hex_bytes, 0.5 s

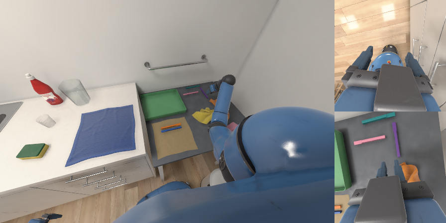R 339 586 696, -15 84 52, 96 0 27, 24. L -560 774 -94, 0 100 0, 12 0 99, 94. Base. Head -25 50. Camera 1473, 0 77 64, 100 0 0

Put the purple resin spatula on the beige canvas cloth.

95C96AAAD7EF805805B3B800800800800800800000800800800800800
